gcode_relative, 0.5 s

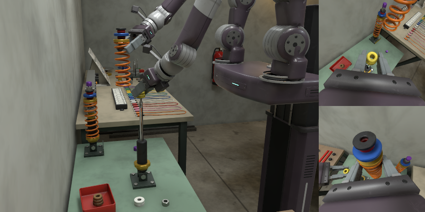R 508 -150 1179, 75 36 -55, 43 -90 0, 58. L 474 8 1047, 48 -63 -62, -80 -60 0, 33. Base. Camera 616 970 1274, -21 -94 -28, -98 21 0

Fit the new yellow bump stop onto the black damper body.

T1 G91 G1 X-0.5 Y-0.2 Z0.2 A0.0 B0.0 C0.0 S47.6
T2 G91 G1 X0.4 Y-0.2 Z-62.2 A0.0 B0.1 C0.4 S22.9
